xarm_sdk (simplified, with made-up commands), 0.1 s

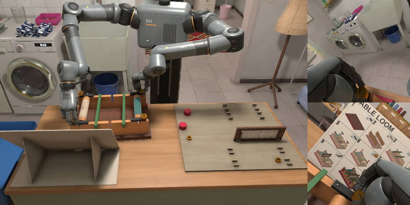R 693 -278 123, 4 1 -100, 96 29 4, 18, tips 16 29 123, 25 62 124, 6 65 125, -13 40 64. L 406 -45 127, -2 -4 -100, 47 88 -5, 19, tips 16 -29 123, 25 -66 124, 6 -63 124, -14 -43 56. Base. Camera 1439 228 839, -79 -16 -60, -21 98 1
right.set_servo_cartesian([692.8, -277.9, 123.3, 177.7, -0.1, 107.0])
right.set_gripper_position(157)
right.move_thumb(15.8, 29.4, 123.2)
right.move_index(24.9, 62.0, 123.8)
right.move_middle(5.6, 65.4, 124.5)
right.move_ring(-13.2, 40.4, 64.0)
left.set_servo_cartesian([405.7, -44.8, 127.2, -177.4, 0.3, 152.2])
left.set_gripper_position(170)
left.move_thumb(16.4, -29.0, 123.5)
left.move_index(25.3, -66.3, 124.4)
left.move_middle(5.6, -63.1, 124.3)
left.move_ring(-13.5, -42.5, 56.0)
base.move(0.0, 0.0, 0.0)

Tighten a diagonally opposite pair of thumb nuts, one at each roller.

right.set_servo_cartesian([694.4, -278.7, 124.1, 177.6, 0.4, 96.0])
right.set_gripper_position(25)
right.move_thumb(18.8, 51.4, 115.2)
right.move_index(23.9, 52.2, 120.9)
right.move_middle(5.6, 51.8, 119.6)
right.move_ring(-13.2, 40.4, 61.0)
left.set_servo_cartesian([405.1, -44.7, 126.9, -177.4, 0.2, 152.2])
left.set_gripper_position(32)
left.move_thumb(18.7, -43.1, 119.5)
left.move_index(24.3, -56.4, 121.5)
left.move_middle(5.6, -59.3, 123.1)
left.move_ring(-13.4, -42.6, 55.9)
